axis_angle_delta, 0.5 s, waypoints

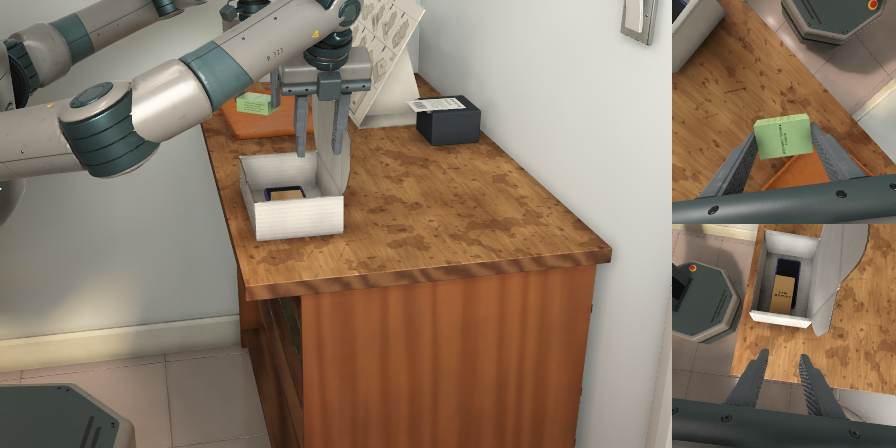R 680 -227 202, -7 37 -93, 99 17 0, 44. L 563 312 116, -1 1 -100, -89 45 1, 74. Base. Camera 658 -1579 682, 3 91 -41, 100 -4 0

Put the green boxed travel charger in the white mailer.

right position: 0.0 -0.1 0.0
left position: 3.2 -21.3 -0.3; rotation: -0.01 -0.01 1.00 27.0; gripper: 7.1
base: 0.0 0.0 0.0
